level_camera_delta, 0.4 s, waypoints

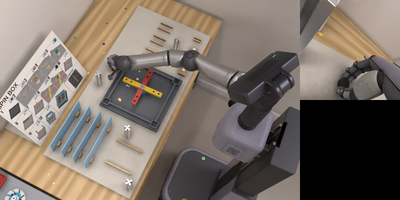R -84 1586 886, 1 100 0, -56 0 83, 16, tips 13 22 104, 20 51 105, 5 51 105, -8 34 55. Base. Camera 1608, 6 91 41, 100 -6 0

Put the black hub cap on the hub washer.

R506464494500499500484t500511498i499494498m500495498r500500497 B500500500
